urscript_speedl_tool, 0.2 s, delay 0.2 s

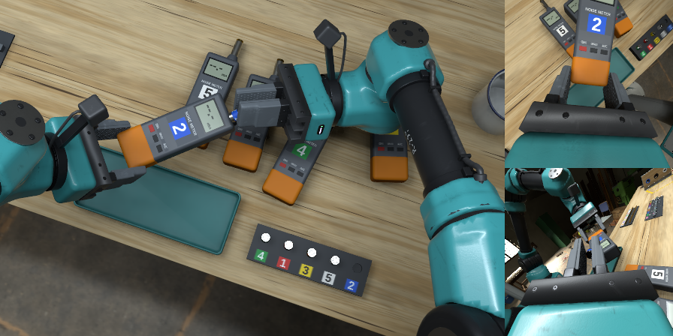R -8 732 235, -97 -20 -15, -22 40 89, 12. L -170 773 185, 67 70 27, 36 1 -93, 55. Camera 920, 0 98 21, 100 0 0

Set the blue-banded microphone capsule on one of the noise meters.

speedl(in_tool([0.000, 0.000, -0.001, 0.00, 0.00, 0.00]), a=5) # right
rq_move(233) # right
speedl(in_tool([-0.048, -0.019, -0.044, 0.12, -0.15, -0.23]), a=5) # left
rq_move(133) # left
